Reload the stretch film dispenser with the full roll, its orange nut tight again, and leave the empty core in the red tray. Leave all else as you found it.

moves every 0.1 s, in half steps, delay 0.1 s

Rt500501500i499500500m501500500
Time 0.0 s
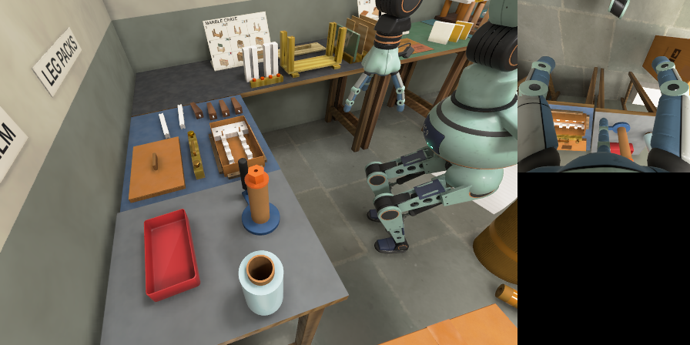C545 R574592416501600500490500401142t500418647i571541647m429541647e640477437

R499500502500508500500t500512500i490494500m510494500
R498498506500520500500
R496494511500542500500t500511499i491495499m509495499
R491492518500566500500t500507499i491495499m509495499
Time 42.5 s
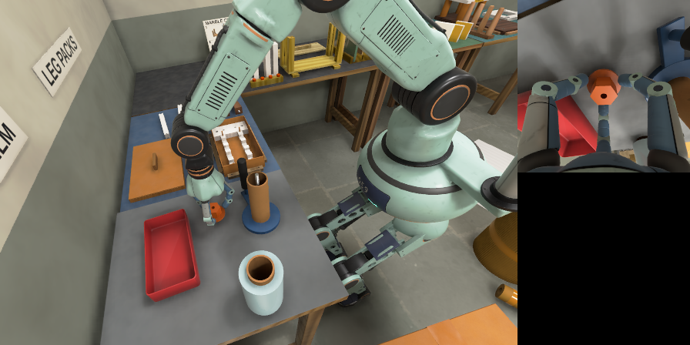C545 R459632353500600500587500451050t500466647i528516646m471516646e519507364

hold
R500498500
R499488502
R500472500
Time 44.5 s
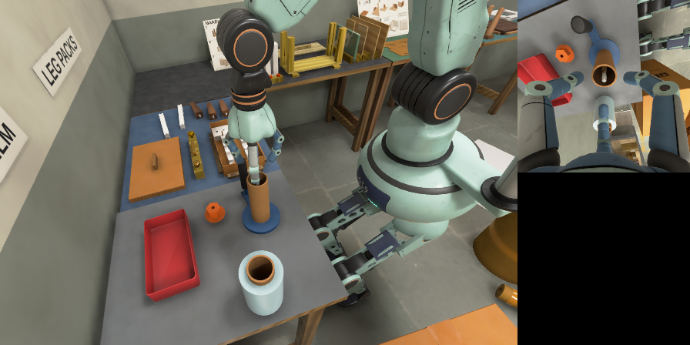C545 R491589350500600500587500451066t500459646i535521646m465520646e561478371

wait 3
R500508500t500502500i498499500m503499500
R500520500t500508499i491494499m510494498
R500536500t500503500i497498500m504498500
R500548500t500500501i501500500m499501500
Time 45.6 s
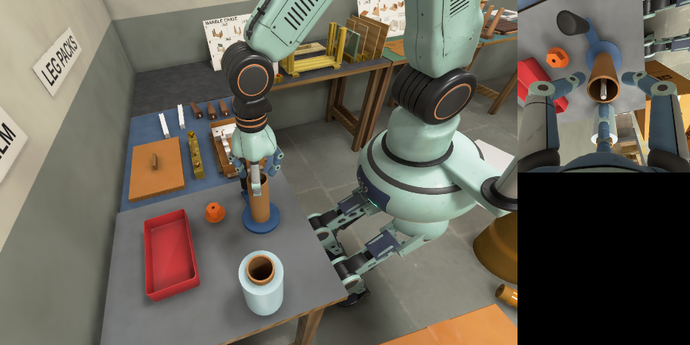C545 R491602350500600500587500451061t500461647i534519646m467519646e553481369

R500512500
hold
hold
hold
Rt500505500i496498500m504498500
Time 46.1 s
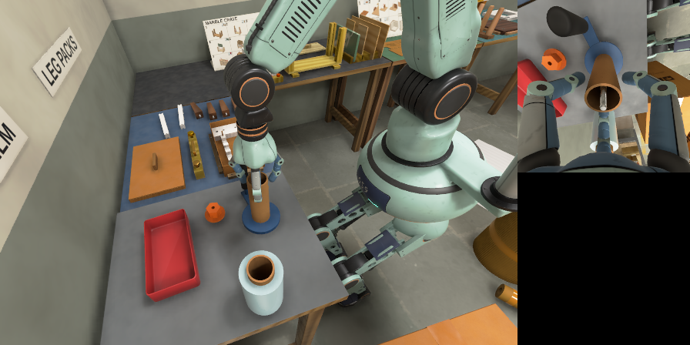C545 R491606350500600500587500451062t500461646i534519647m466520646e551482368

hold
Rt500505500i496498500m504498500
Rt500505500i496498500m504497500
Rt500505500i496498500m504497500
Rt500505500i496498500m504498500
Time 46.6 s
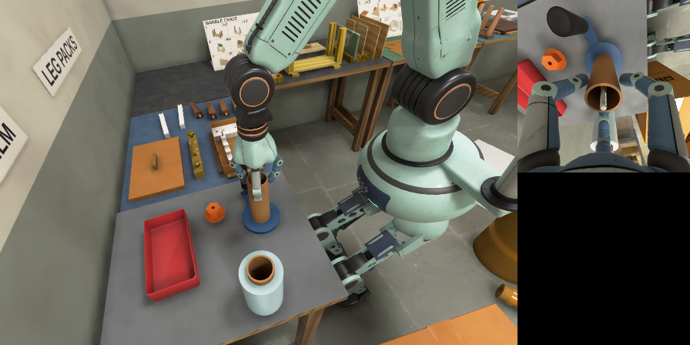C545 R491606350500600500587500451052t500467646i530517647m470517646e551482368

Rt500505500i496498500m504498500
Rt500503499i496498499m504498499
Rt500507497i490494496m510494496
Rt500511496i485491494m515491494
R500494500i485491494m515491494
R500480500t500511496
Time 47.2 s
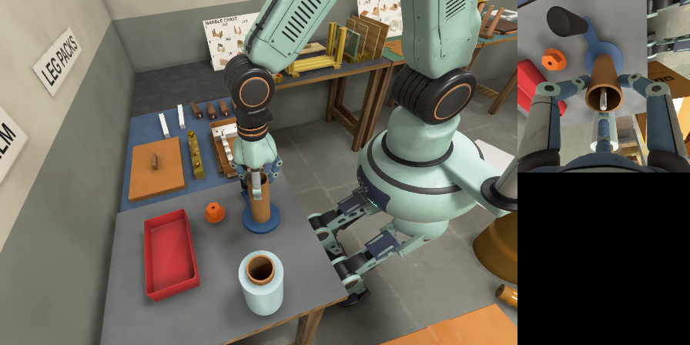C545 R491605350500600500587500451045t500470646i527515646m473515646e551482368

R500456500
R500430500
R502414501
R502404501
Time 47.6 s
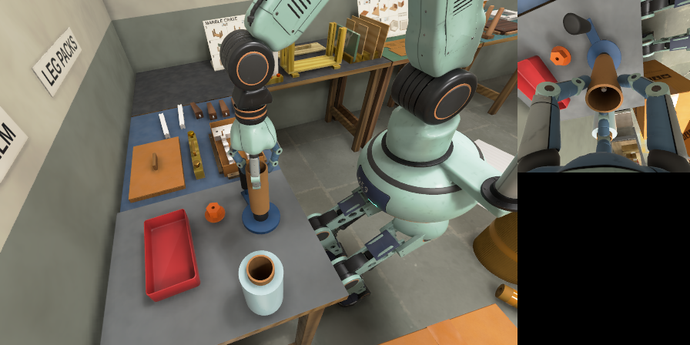C545 R491594350500600500587500451044t500471646i527515646m473515646e557480370

R502402501
R500402500
R498404499
R494404498
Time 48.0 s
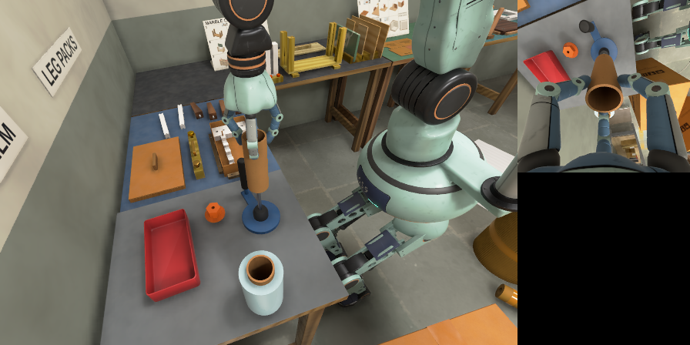C545 R491572350500600500587500451044t500471646i527515646m473515646e567476373

R481422489
R458454476
R434492466
R419526458
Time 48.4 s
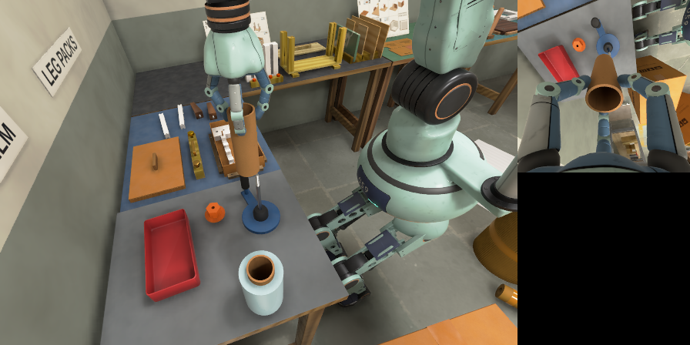C545 R487558347500600500587500451044t500471646i527515646m473515646e567476373

R416546455
R417552453
R417552453
R416554455
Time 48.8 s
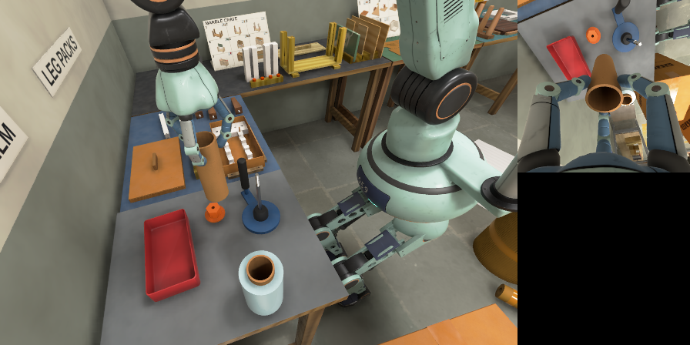C545 R466567336501600500587499452044t500471646i527515646m473515646e549484366

R416554455
R417556453499502502500
R420562456
R427570461
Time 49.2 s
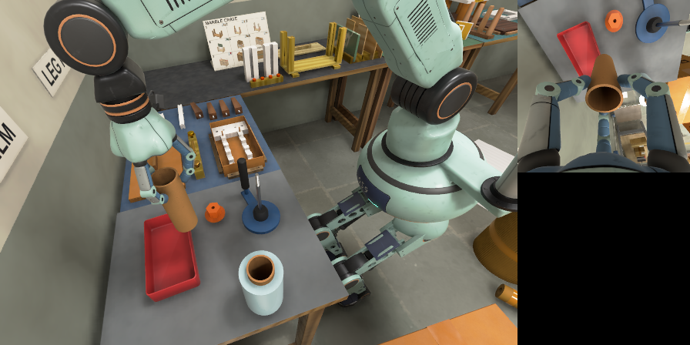C545 R451578327501600500587499451044t500471646i527515646m473515646e530498358

R443580469
R464594481
R482592491
R494574498
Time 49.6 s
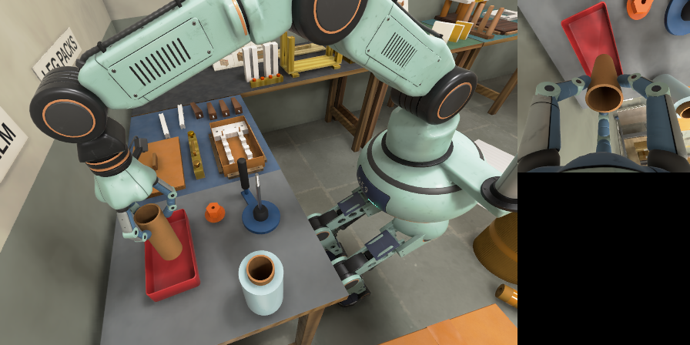C545 R438595321501600500587499451044t500471646i527515646m473515646e517515352

R500554500
R500532500
R500514500
R500504500
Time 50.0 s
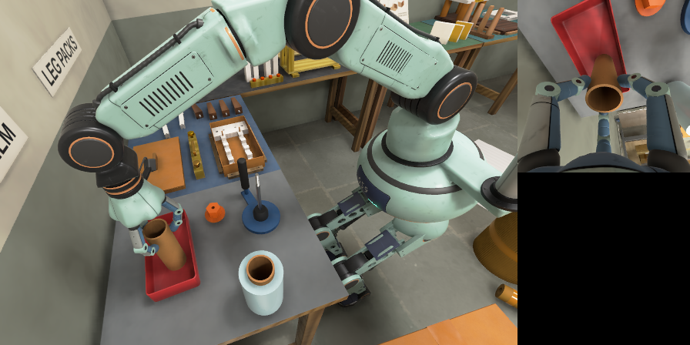C545 R438608320500600500587500451044t500471646i527515646m474515646e515519351

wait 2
Rt500505499i492496498m508496498
Rt500501500i499500500m501500500
Rt500498500i502501500m498501500
Rt500496500i504502500m496502500
Rt500489500i509505500m491505500
Rt500477500i519511500m480511500
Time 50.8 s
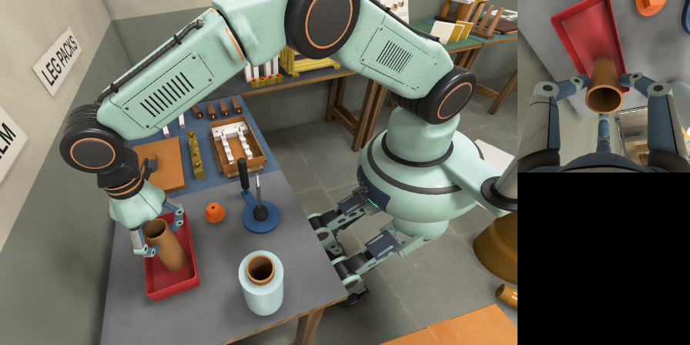C545 R438609320500600500587500451051t500467646i530517646m471517646e515519351

Rt500476500i520511500m480512500
Rt500484500
Rt500493500i507504500
Rm498501500
